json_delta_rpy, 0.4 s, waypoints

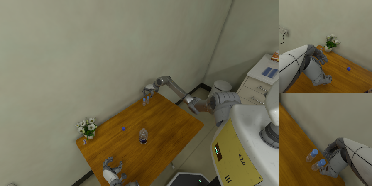R 426 -727 94, 1 0 -100, 91 -42 1, 38, tips 14 24 134, 25 77 135, 7 78 135, -11 43 71. L 620 -103 123, -19 -83 -52, -98 22 0, 46, tips 14 -20 134, 25 -81 135, 7 -82 135, -11 -44 71. Camera 456 247 1017, 4 -74 -67, -100 -5 0

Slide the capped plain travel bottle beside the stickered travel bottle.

{"right": {"position": {"x": -29.4, "y": 16.9, "z": 70.3}, "rotation": {"roll": -2.5, "pitch": -5.3, "yaw": 0.0}, "thumb": {"thumb_x": 0.1, "thumb_y": -0.5, "thumb_z": 0.1}, "index": {"index_x": -0.1, "index_y": -0.1, "index_z": 0.0}, "middle": {"middle_x": 0.0, "middle_y": 0.1, "middle_z": 0.0}, "ring": {"ring_x": 0.0, "ring_y": 0.0, "ring_z": 0.2}}, "left": {"position": {"x": -0.1, "y": 0.1, "z": 0.1}, "grip": 0.45, "thumb": {"thumb_x": 0.0, "thumb_y": 0.2, "thumb_z": -0.1}, "index": {"index_x": 0.0, "index_y": 0.1, "index_z": 0.0}, "middle": {"middle_x": -0.1, "middle_y": -0.6, "middle_z": 0.5}, "ring": {"ring_x": 0.0, "ring_y": 0.6, "ring_z": -0.4}}}
